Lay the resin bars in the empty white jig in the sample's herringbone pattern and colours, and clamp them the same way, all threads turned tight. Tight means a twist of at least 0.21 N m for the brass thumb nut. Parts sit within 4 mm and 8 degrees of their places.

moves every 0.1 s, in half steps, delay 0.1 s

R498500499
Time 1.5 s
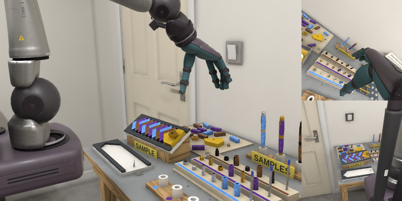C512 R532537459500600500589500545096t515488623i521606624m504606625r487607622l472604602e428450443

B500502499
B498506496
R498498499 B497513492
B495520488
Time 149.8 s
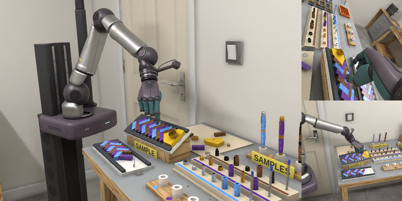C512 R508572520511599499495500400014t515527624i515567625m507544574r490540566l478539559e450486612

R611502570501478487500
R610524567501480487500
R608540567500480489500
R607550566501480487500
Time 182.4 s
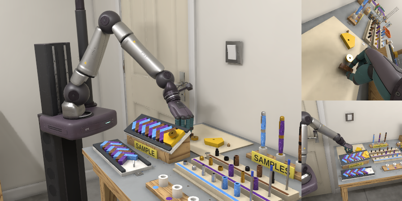C512 R530600552500600500550500413002t515535624i516560625m506544570r490540562l479540556e456489605

R492428494501502498500t501511497i501489496m500500497r500500497l500500498
R483408484501506498500
R470402469500512500500m500500497r500501497l500500498
R457398453500518500500
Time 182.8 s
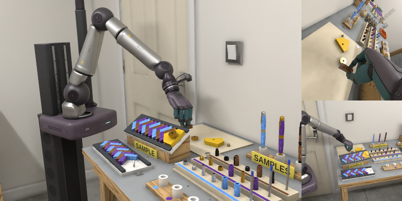C512 R528587549500600500547500412002t515534624i516559625m507544567r490540559l479540553e446484603

R446402439500524500500m500500497l500501498
R435410428500528500500m500500497r499501498
R426432420502532501500
R417456410500536500500
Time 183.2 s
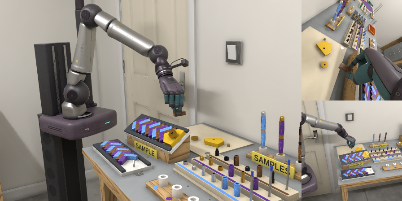C512 R518571538500600500533500406002t515534624i516559625m507544563r490542556l478541551e437481602

R413480404500538500500m500501499r500502499l500501500
R410500402500540500500
R411520403500538500500
R414540406500536500500
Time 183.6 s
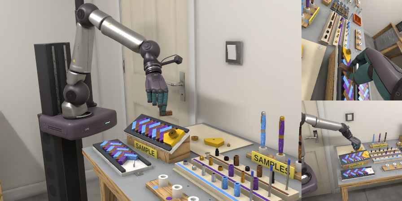C512 R504570521501600500510500401003t515534624i516559625m507545563r490543556l478542551e436481600

R417556410499536502500
R418562412500536500500
R421564416500534500500
R424564419498532499500
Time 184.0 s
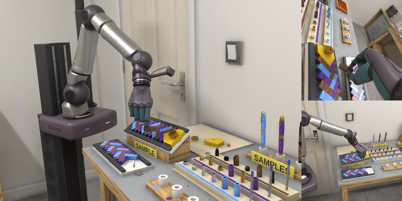C512 R490580506500600501489501401003t515534624i516559625m507545562r490543556l478542551e443484594

R430562424498530499500
R434562430500528500500e542530448
R450550445500522500500e532526455
R468530469
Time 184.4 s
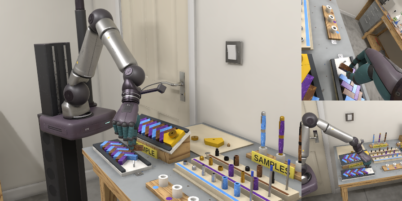C512 R480590495500600501474501403003t515534624i516559625m507545562r490543556l478542551e449488588

hold
hold
hold
hold
R499514502
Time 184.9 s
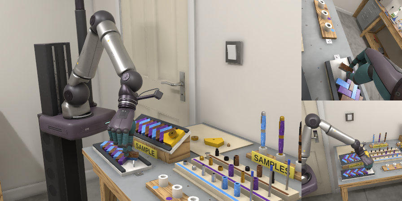C512 R477593492500600500471500404003t515534624i516559625m507545562r490543556l478542551e452490585

R499528502500502500500
R497534503
R492530503t500509497i501492497
R492520503t500503499i500497499
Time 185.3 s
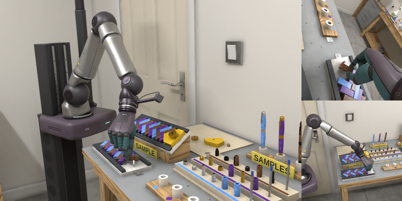C512 R478597492500600500470500405003t515534624i516559625m507545562r490543556l478542551e454492584

Rt500499500i500501500
R497504501t501497500i500503500
hold
Rt500498500
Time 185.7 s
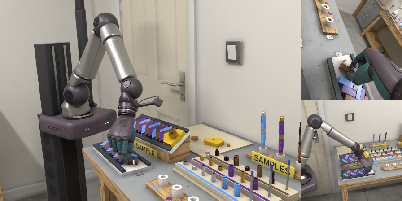C512 R477599493500600500470500405006t515532624i516562625m507545562r490543556l478542551e455492584

Rt500498500m500500502r500499502l500499501
Ri500501500m500499507r500498506l501498505
Rt500498500m500499505r500499504l500499503
R499488497m500499507r500497504l501498503
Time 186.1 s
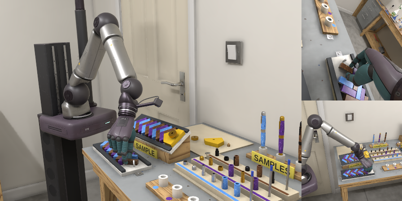C512 R477599493500600500470500405009t515530624i516564625m507544567r490542560l478540554e455492584

R500468491m500500505r500498504l501498503
R500462476t500501500m499500505r500499505l501499505
R501472452t500506499i500496499m499500501r500501502l500501502
R502498446t500501500i499500500m500500502r500501502l500501502
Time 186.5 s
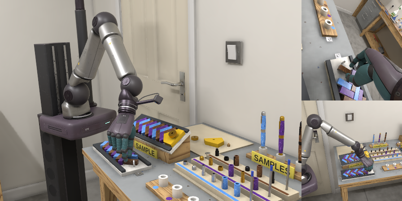C512 R477595490500600500470500405009t515530624i516564625m506544573r490540565l479538559e453491582

R502522460t500504499i500496499m500500499r500501500l500501500
R504530486t500499501i500502501m500500501r500500501l500500501
R505522513t500504499i500497499m500500499r500500499l500500499
R505510528t500499501i500500501m500500501r500499501l500500501
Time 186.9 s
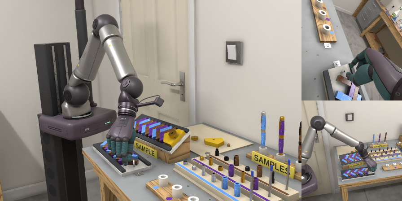C512 R478598484500600501470501405005t515533624i516563625m506543573r490541565l478539559e456494578

R504504532t500502500i500498500l501500500
R502500525t500498501i500500501r500500501
Rt500503499i500497499r500500499
R499500506t500499500i499500500r500501500
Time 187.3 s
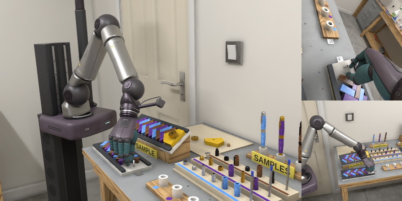C512 R479599489500600500470500405004t515533624i516561625m506543574r490540566l479539559e457494581

Ri500501500
Rt500498501
hold
hold
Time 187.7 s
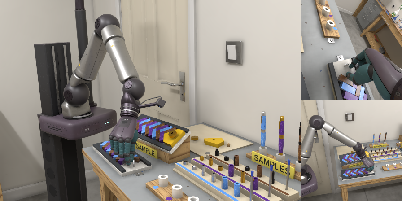C512 R479599489500600500470500405004t515533624i516561625m506543574r490541566l479539559e457493581

R496490494
R496478489t500497500i499502500
R500454491
R509434500500498500500
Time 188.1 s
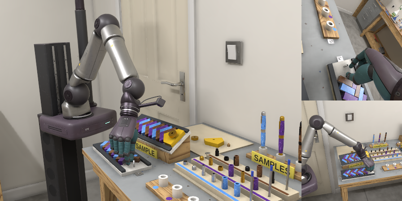C512 R479598488500600500470500405005t515532624i516562625m506544574r490541566l479539559e456493581

R537422514501490503500
R568424529503484503500
R594428539504478506500
R605432543506476507500
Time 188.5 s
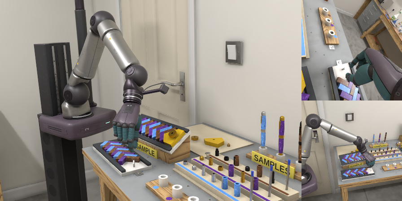C512 R486584491499600501476501403008t515530624i515563625m506544574r490541566l479539559e451489585

R609434545506474507500
R610440548506472507500
R615452547506472507500
R620468550506470507500
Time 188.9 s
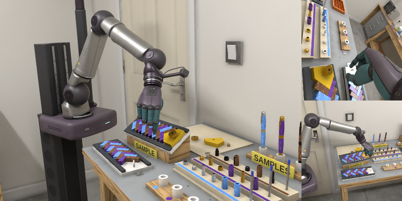C512 R505574498494600504491503400008t515530624i515563625m506544574r490541566l479539559e453490587

R624484551504470506500
R624500551503470508500
R616522550503472508500
R605546543504474506500
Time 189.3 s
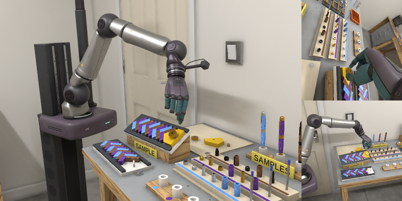C512 R526571507488599504509505401008t515530624i515563625m506544574r490541566l479539559e462495586

R586572537502478505500e555548483
R568588529503484503500
R546598520501490503500
R528596512502492501500
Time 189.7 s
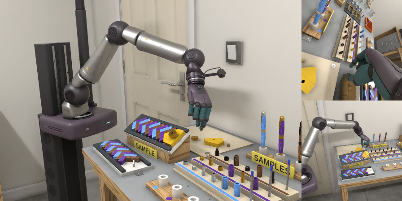C512 R541584513484599505520508402008t515530624i515563625m506544574r490541566l479539559e471504584

R513568506
R503534503
hold
hold
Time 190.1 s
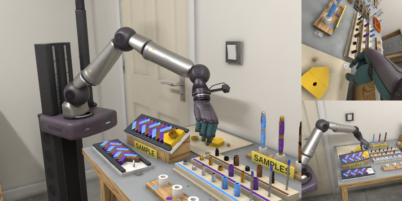C512 R544594515483598505523509403008t515530624i515563625m506544574r490541566l479539559e474507583

hold
R496514498
R496528498
R496536498
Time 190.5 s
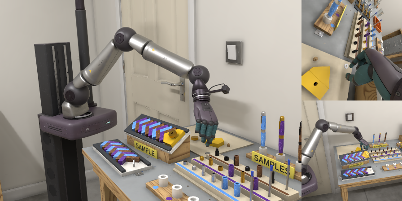C512 R544597515484599505523508403008t515530624i515563625m506544574r490541566l479539559e475508583

R498530499
R498518499
hold
R493500506
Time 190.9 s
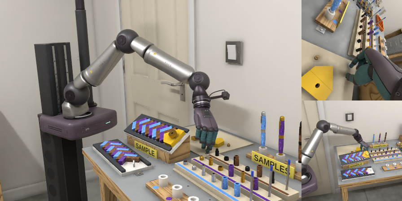C512 R544601514484599505523508403008t515530624i515563625m506544574r490541566l479539559e476509583

R490500513
Ri500501501
R493498506
R496488500i500501500
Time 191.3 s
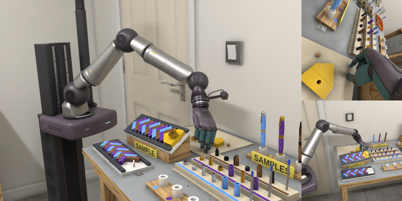C512 R543601516484599504523508403008t515530624i515563626m506544574r490541566l479539559e475508584

R496478500
R497466501
R497462501
R498472499
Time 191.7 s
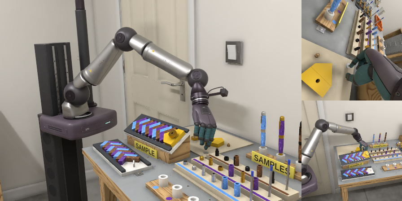C512 R543597516484599505523508403008t515530624i515563625m506544574r490541566l479539559e474507584

hold
hold
hold
R497470501498498499500
R498446504498494499500t500494500i500506500
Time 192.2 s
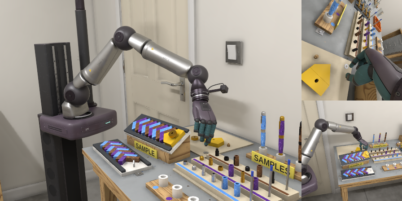C512 R543595516484599505523508403008t515530624i515563625m506544574r490541566l479539559e473506585

R502444510499480497500t500482500i500518500
R506466516500468496500t500471500i500529500
R509488519500460496500
R511500520501458494500
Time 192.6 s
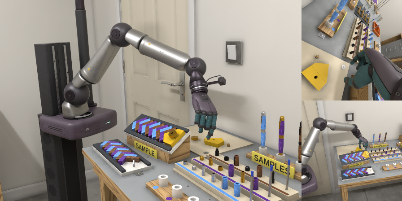C512 R544587518485599502535507407043t515507625i515587626m506544574r490541566l479539559e468501585

R513502521501456494500
R510504522501456494500
R510504522501456494500
R508504521501456494500
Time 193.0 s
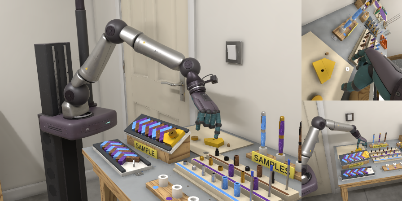C512 R547588521488599498558506419054t515500624i515594625m506544574r490541566l479539559e464498583

R509504519501456494500
R509504519502456494500
R511506520502456494500
R511504520503456493500
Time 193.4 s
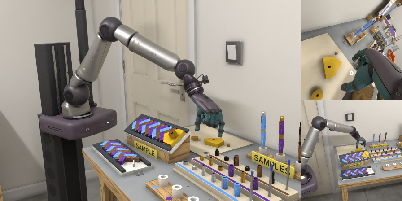C512 R548589524491600496575505434054t515499624i515594625m506544574r490541566l479539559e460496579

R511504520505456493500
R509504519504456495500
R509508519504456495500
R509508519504456495500
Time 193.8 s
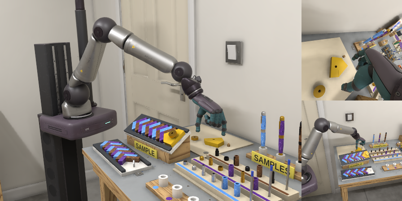C512 R551590528495600497591503459054t515499624i515594625m506544574r490541566l479539559e454498568

R512510518504456495500
R512512518504456495500
R512516518504456495500
R510516517506458496500
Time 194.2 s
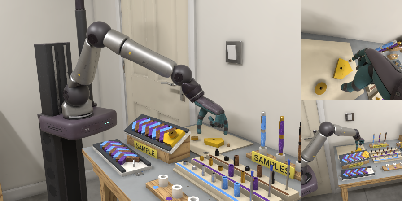C512 R554592531498600498599502485054t515499624i515594625m506544574r490541566l479539559e450503557

R505512513506472496500
R501506507503486497500
hold
R497498501
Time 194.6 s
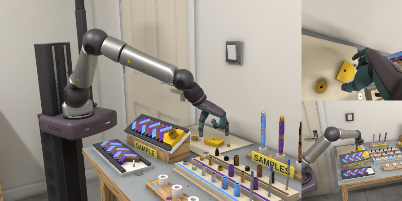C512 R555594534500600500600500500054t515499624i515594625m506544574r490541566l479539559e449508551

hold
hold
R497518501
R497534501t500505500i500494500
R497536501
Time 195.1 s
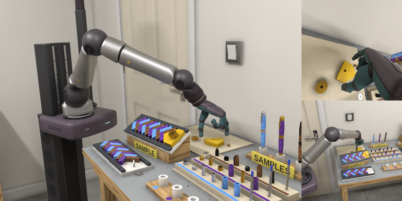C512 R555596534500600500600500500054t515500624i515593625m506544574r490541566l479539559e449509550

R497522501t500505500i500494500
Rt500505500i499494500
Rt500505500i499494500
Rt500501500i500499500
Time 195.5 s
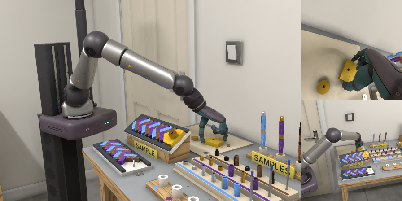C512 R555600534500600500600500500045t515505624i515586625m506544574r490541566l479539559e450510550

Rt500508500i501492500m500500499r500500499
Rt501516499i502484499m500500497r500500497l500500497
Rt501522499i502479498
R498484499m500500497r500500497
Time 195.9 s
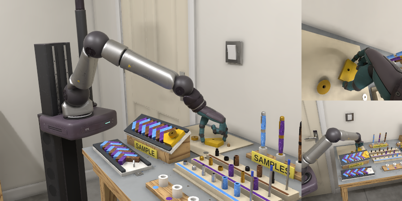C512 R555600534500600500600500500042t515507624i515585625m506544572r490541564l479539558e450510550

R498456499t501522498i501478497m500500497r500500497l501500498
R491428496500508500500m500500497l501501498
R479412489500520500500m500500497r500500497l500501498
R467418481500532500500
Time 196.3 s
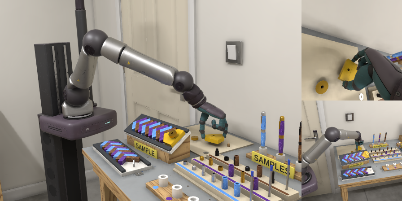C512 R554592533500600500600500498042t515507624i515584625m506544568r491541561l479540555e447505553

R458432475500540500500m500500497r499500497l500500498
R455446474500544500500
R453452473500546500500m500500497r500501498l500501498
R454454471500548500500
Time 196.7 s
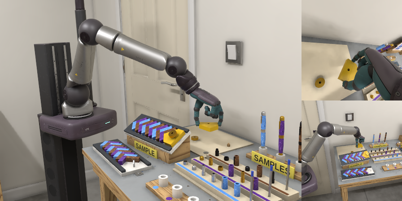C512 R548581529500600500597500475042t515507624i514584625m506544565r490540558l479540553e443495564

R454454471500548500500
R452458470499548502500m500501499r500501499l500501499
R452460470499546502500
R454466471500546500500e493478547
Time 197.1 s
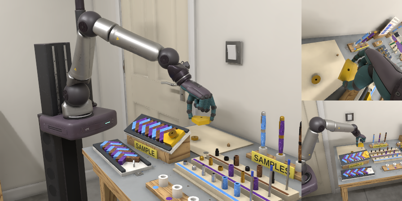C512 R540574524500600500586500449042t515507624i514584625m506544563r490542557l478542551e441489575

R454474471500548500500r499501499e495482541
R453484473500548500500
R453490473499548502500
R454492471499546502500
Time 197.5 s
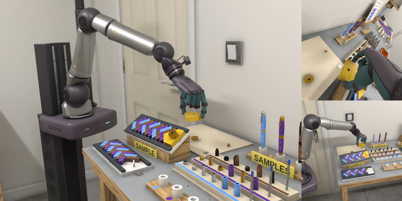C512 R532570519500600501568500427042t515507624i514584625m506545563r490543556l478542551e441486581

R452494470500546500500
R452494470498548499500
R451496472498548499500
R453496473500548500500
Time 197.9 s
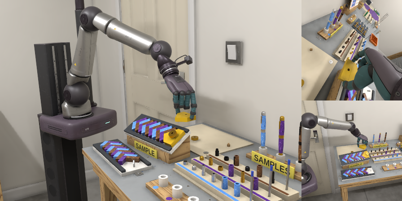C512 R524569514500600500545500411042t515507624i514584625m506545563r490543556l478542551e442485586

R454498471500548500500
R452498470499548502500t500522498i503478498
R454498471499546502500
R454498471500546500500
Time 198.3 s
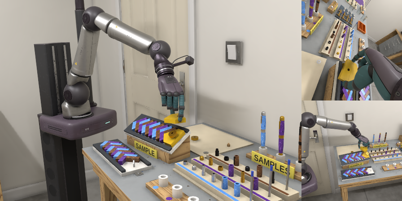C512 R517569509500600500518500402042t514507624i515584625m506545563r490543556l478542551e444485588

R454500471500546500500
R451500472500548500500
R451500472500548500500
R451502472500548500500
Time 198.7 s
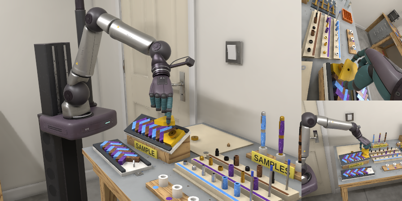C512 R509569504500600500490500400042t513507624i516585625m506545563r490543556l478542551e447487588

R454504471499546502500
R454506471499546502500
R454508471500546500500t503522498i501478497
R453518473500548500500
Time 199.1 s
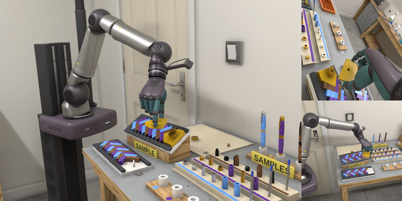C512 R501570499500600500463500407042t513507624i516585625m506545563r490543556l478542551e451489586

R452530470500548500500
R452544470500548500500
R452552470500546500500
R453558473500546500500e531534459
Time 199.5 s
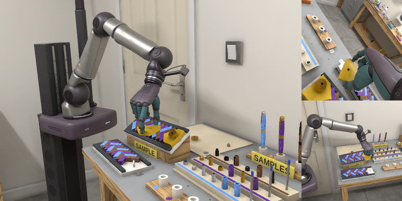C512 R493576494500600500438500421042t515507624i516584625m506545563r490543556l478542551e456493582

R453558473500546500500
R454560471500548500500
R452560470500548500500
R460548476500538500500
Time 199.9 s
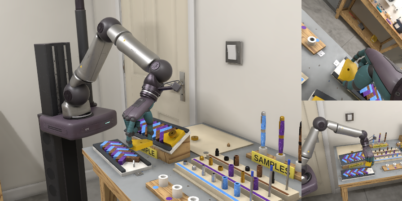C512 R486586489500600500419500441042t515507624i516584625m506545563r490543556l478542551e462500574

R475528487500524500500
R488510497500510500500
hold
hold
